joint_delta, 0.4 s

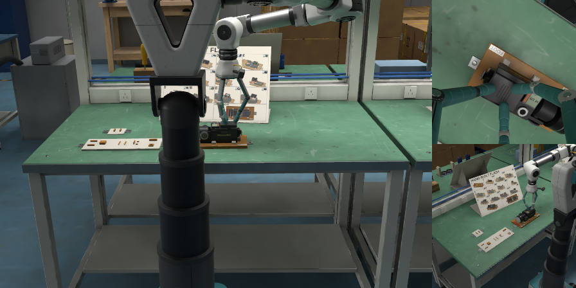R joints 75 44 -99 116 -108 78 161, 368 -109 886, 0 0 -100, -6 100 0, 25, tips 0 -21 200, 16 10 200, -14 8 200. Torso joints 456. Base. Camera -1212 -199 1398, 93 8 -35, 8 -100 -2

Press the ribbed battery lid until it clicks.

R544537532567551550513552t500477500i523514500m474515500 B500500500
